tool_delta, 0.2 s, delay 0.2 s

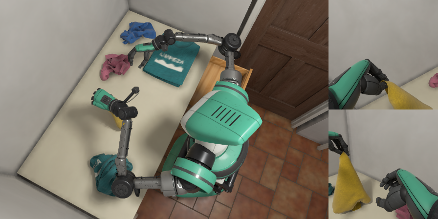R -129 1078 659, -39 76 -52, -92 -34 19, 30, tips 15 24 125, 21 69 126, 4 70 125, -13 70 121, -28 72 110. L -276 1016 452, -37 85 37, 78 50 -38, 0, tips 16 -41 125, 22 -52 126, 6 -47 126, -13 -47 121, -28 -49 109. Base. Camera 2187, 2 93 35, 100 -2 0

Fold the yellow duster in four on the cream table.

R500500500500500500499t500499500i500499500m500500500r500500500l500499499 L500500500500500500501t504462479i497524488m499511494r500500500l500500500 B500500500
